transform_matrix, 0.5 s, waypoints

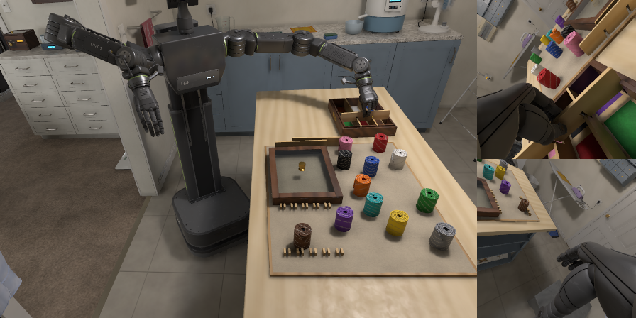R 502 -265 270, 0 0 -100, 100 0 0, 81, tips 13 -10 103, 18 89 104, 3 90 105, -11 90 102, -24 88 86. L 524 594 69, 14 7 -99, -89 45 -9, 0, tips 12 -33 104, 20 -44 106, 6 -45 105, -9 -37 47, -18 -35 43. Base. Camera 1374 -367 723, -75 31 -59, 43 90 -7
right matrix: 0.000 1.000 -0.002 0.502 1.000 0.000 0.000 -0.265 0.000 -0.002 -1.000 0.270; gripper: 0.081; thumb: 0.013 -0.010 0.103; index: 0.018 0.089 0.104; middle: 0.003 0.090 0.105; ring: -0.011 0.090 0.102; little: -0.024 0.088 0.086
left matrix: -0.435 -0.889 0.140 0.524 -0.891 0.448 0.075 0.594 -0.129 -0.092 -0.987 0.069; gripper: 0.000; thumb: 0.012 -0.033 0.104; index: 0.020 -0.044 0.106; middle: 0.006 -0.045 0.105; ring: -0.009 -0.037 0.047; little: -0.018 -0.035 0.043
base: 0.000 0.000 0.000

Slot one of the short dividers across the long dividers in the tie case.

right matrix: 0.000 1.000 -0.001 0.503 1.000 0.000 0.000 -0.265 0.000 -0.001 -1.000 0.270
left matrix: -0.436 -0.889 0.139 0.524 -0.891 0.449 0.075 0.595 -0.130 -0.091 -0.987 0.054; thumb: 0.017 -0.062 0.088; index: 0.016 -0.027 0.098; middle: 0.004 -0.033 0.098
